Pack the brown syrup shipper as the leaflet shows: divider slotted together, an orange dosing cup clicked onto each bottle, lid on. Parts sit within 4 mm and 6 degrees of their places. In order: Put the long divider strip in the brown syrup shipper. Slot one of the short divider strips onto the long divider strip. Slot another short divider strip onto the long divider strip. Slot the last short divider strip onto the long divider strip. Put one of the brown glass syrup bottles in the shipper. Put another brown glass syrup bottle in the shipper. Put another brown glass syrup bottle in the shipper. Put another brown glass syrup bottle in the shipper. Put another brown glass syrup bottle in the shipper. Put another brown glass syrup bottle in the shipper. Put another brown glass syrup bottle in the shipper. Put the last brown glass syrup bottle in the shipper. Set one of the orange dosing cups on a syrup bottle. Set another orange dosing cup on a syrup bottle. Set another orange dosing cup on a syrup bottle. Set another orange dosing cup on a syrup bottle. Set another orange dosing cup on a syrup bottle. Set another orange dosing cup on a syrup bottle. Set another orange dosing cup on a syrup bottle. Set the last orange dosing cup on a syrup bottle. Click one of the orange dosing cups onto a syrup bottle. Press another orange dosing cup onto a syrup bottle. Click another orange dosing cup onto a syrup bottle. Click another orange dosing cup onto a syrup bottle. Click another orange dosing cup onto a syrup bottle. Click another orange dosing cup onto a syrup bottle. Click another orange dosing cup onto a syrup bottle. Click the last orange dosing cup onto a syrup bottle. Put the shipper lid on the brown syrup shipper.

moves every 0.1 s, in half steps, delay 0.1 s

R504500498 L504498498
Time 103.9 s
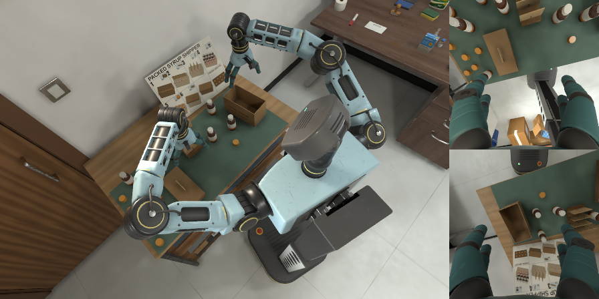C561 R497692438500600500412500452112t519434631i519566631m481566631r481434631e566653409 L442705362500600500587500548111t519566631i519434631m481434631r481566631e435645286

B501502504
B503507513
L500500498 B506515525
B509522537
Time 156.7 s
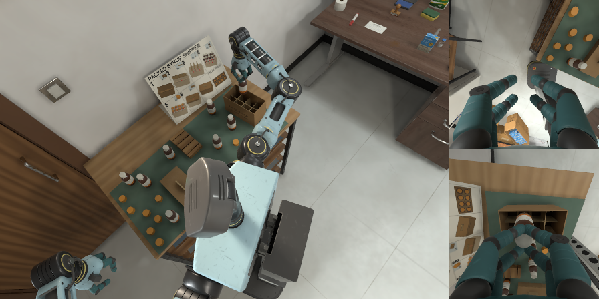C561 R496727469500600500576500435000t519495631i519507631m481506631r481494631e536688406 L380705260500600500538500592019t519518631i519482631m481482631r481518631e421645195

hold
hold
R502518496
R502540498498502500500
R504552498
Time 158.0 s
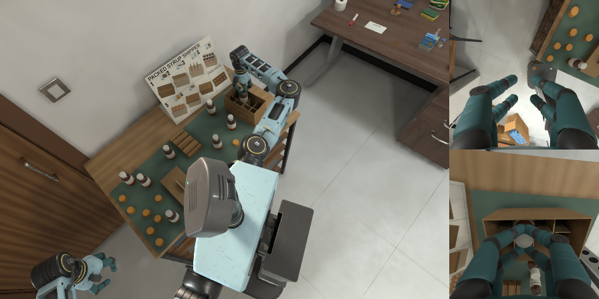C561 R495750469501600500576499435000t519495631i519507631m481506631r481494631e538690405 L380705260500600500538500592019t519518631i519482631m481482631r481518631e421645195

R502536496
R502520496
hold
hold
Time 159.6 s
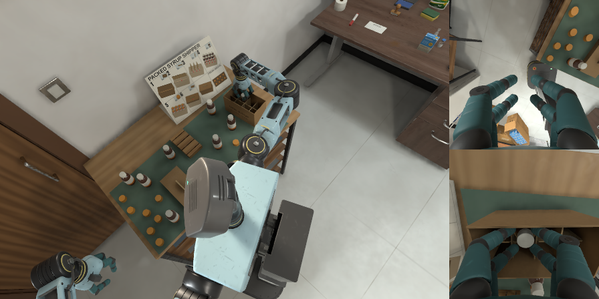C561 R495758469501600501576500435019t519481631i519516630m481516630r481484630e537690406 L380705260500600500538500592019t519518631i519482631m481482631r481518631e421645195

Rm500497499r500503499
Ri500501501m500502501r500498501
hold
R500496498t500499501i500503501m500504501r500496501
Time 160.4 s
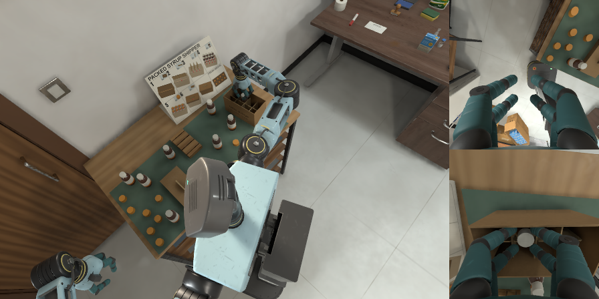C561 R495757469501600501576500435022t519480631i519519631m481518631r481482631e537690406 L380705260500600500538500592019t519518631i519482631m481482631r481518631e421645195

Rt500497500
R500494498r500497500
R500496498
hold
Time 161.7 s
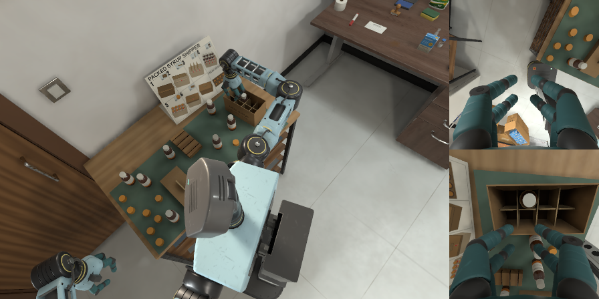C561 R480742456501600501575500434032t519476631i519524631m481524631r481476631e537690406 L379705260500600500538500592019t519518631i519482631m481482631r481518631e421645195

R406484412
R404486412
R404488412
R402490412
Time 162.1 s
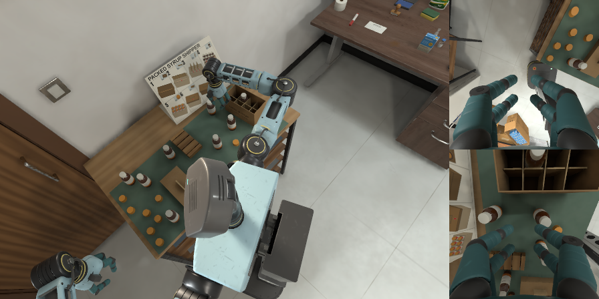C561 R462739441501600501576500435032t519476631i519524631m481524631r481476631e530687409 L380705260500600500538500592019t519518631i519482631m481482631r481518631e421645195

R402490412
R402492412
R404494412498500502500
R404494412e413478518 Le500500500
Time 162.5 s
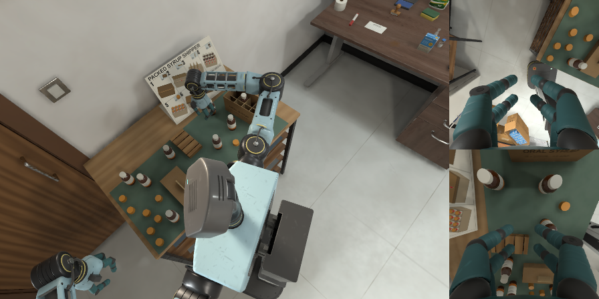C561 R446738428501600501576500435032t519476631i519524631m481524631r481476631e521685413 L379705260500600500538500592019t519518631i519482631m481482631r481518631e421645195

R404494414e404476513
R404494414e401472506
R404496414
R404498412
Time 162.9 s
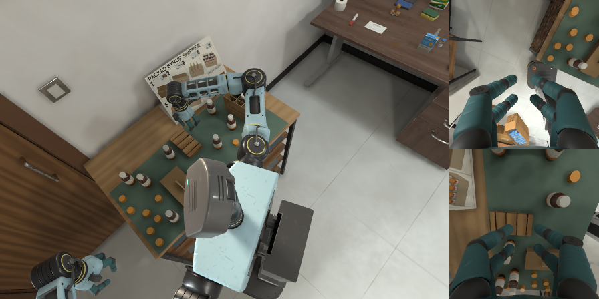C561 R429737413501600500576500435032t519476631i519524631m481524631r481476631e505681416 L379705259500600500538500592019t519518631i519482631m481482631r481518631e421645195

R404500414
R404500412
R404500412
R404502412
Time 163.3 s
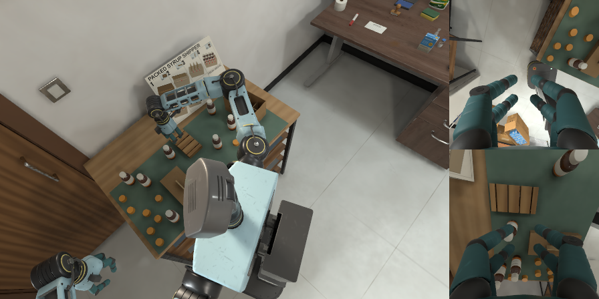C561 R411737398501600500576499435032t519476631i519524631m481524631r481476631e485678414 L379705259500600500538500592019t519518631i519482631m481482631r481518631e421645195

R404504414
R404504414
R406506414e397498431
R406510414
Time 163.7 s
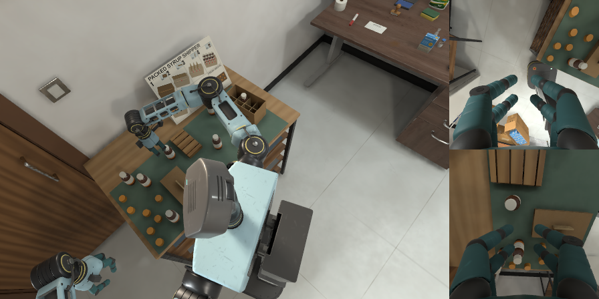C561 R393737383501600500576499435032t519476631i519524631m481524631r481476631e466677405 L379705259500600500538500592019t519518631i519482631m481482631r481518631e421645195

R407516416
R409520419
R422526428
R436530442
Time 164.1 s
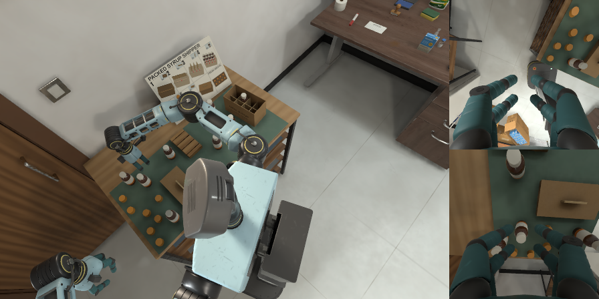C561 R375740368501600500576499435032t519476631i519524631m481524631r481476631e448679390 L379705259500600500538500592019t519518631i519482631m481482631r481518631e421645195

R460532463
R478528479
R493518493
hold
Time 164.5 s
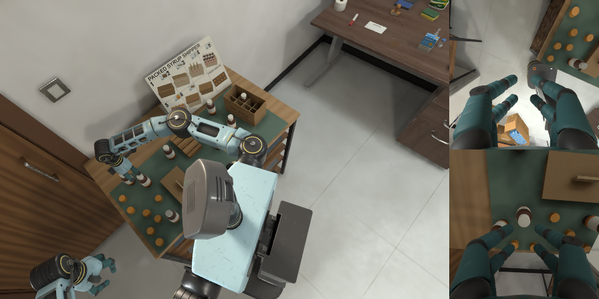C561 R366746360501600500576499435032t519476631i519524631m481524631r481476631e440683378 L379705259500600500538500592019t519518631i519482631m481482631r481518631e421645195

hold
hold
hold
hold
R504500502
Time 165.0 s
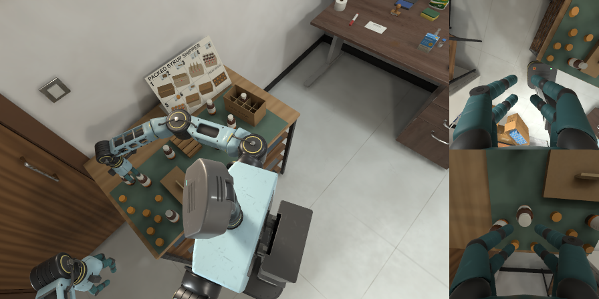C561 R366746360500600500576500435032t519476631i519524631m481524631r481476631e440683378 L379705259500600500538500592019t519518631i519482631m481482631r481518631e421645195

R505500505
hold
hold
hold
R511516507t500505500i500494500m500494500r500505500
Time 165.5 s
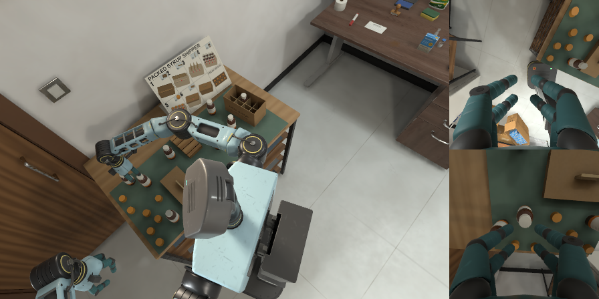C561 R366747360500600500576500435032t519476631i519524631m481524631r481476631e440683379 L379705259500600500538500592019t519518631i519482631m481482631r481518631e421645195

R518536514
R520550517t500505500
R517552512i500496499m500496499r500503500
R509544505t500505498i500491497m500491497r500509497
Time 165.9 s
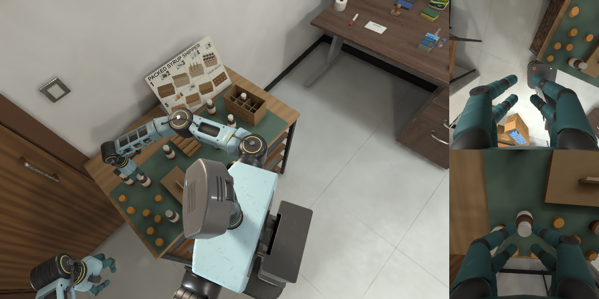C561 R368754363500600500576500435021t519482631i519518631m481518631r481481631e442687382 L379705259500600500538500592019t519518631i519482631m481482631r481518631e421645195

R506532503t500505500i500495500m500495500r500505500
R504516500
R504506500i500498501m500498501r500502501
Rt500504501i500496501m500496501r500503501
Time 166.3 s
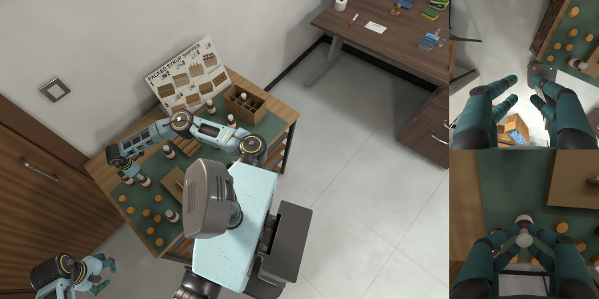C561 R369759363500600500576500435011t519486631i519513631m481513631r481486631e442689381 L379705259500600500538500592019t519518631i519482631m481482631r481518631e421645195

Rt500505500i500495500m500495500r500504500
Rt500505500i500495500m500495500r500504500
Rt500506500i500495500m500495500r500505500
Rt500505500i500495500m500495500r500505500
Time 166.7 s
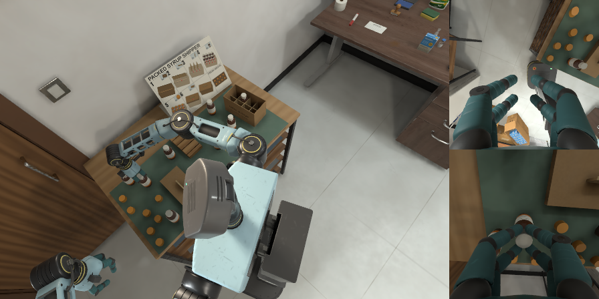C561 R369759363500600500576500435002t519491631i519509631m481509631r481489631e442689381 L379705259500600500538500592019t519518631i519482631m481482631r481518631e421645195

Rr500505500
Rt500502499i500497499m500497499r500502499
Rt500507497i500490496m500490496r500508497
Rt500511495i500484492m500484492r500514493
R504494500t500513494i500481490m500481490r500517491
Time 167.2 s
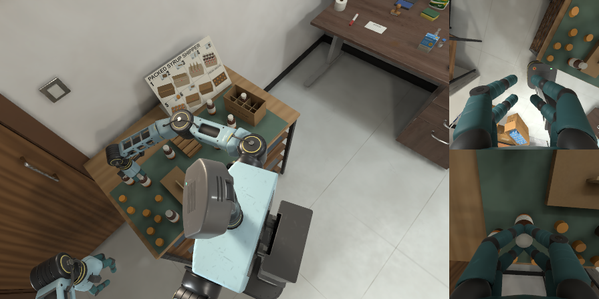C561 R369759363500600500576500435000t519493632i519507632m481507632r481492631e442689381 L379705259500600500538500592019t519518631i519482631m481482631r481518631e421645195

R506472503m500483491
R509444507r500516492
R526416521
R546402534
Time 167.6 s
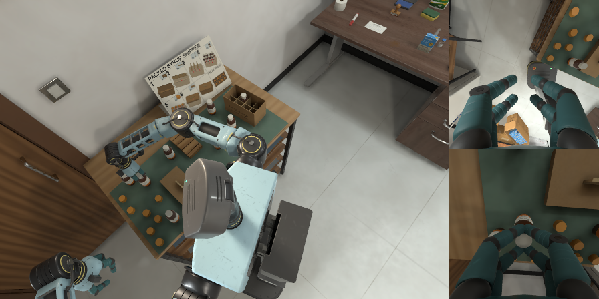C561 R369755363500600500576500435000t519495631i519506632m481505631r481493631e443687383 L379705259500600500538500592019t519518631i519482631m481482631r481518631e421645195

R568404553
R583416564
R592432574
R595444578
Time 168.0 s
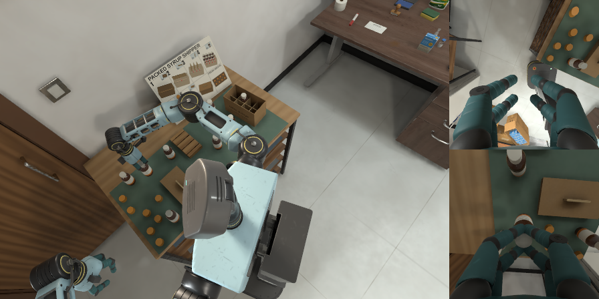C561 R379739371499600500576501435000t519495631i519506632m481505631r481493631e453678395 L379705259500600500538499592019t519518631i519482631m481482631r481518631e421645195

R597454580e595480564
R599460580e598486556
R601466581e599492548
R603470581e600498540
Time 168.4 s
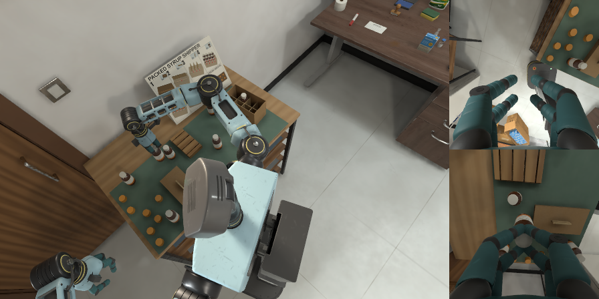C561 R398729387499600500576501435000t519495631i519506632m481505631r481493631e475674410 L379705259500600500538500592019t519518631i519482631m481482631r481518631e421645195

R603474583
R603476583
R603478583
R603482583
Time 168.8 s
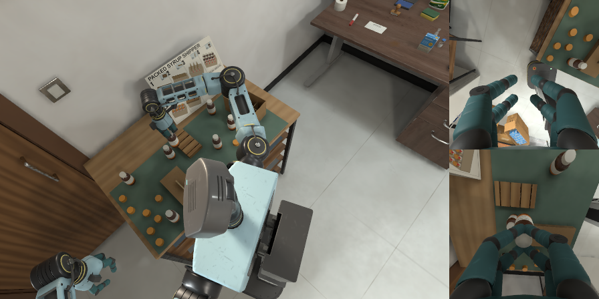C561 R416725402499600500576501435000t519495631i519506632m481505631r481493631e495676415 L379705259500600500538500592019t519518631i519482631m481482631r481518631e421645195

R605484583
R605486583
R603486583
R603486583
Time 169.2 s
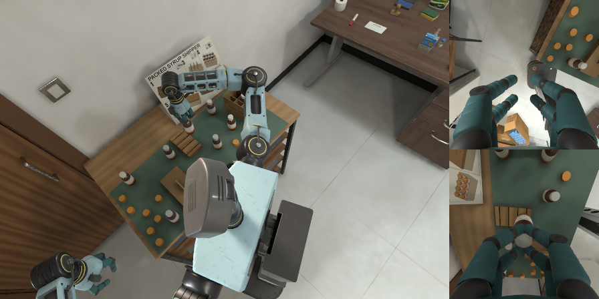C561 R435722417499600500576501435000t519495631i519506632m481505631r481493631e513681415 L379705260500600500538500592019t519518631i519482631m481482631r481518631e421645195

R603488583
R603488583
R605492583
R605492583
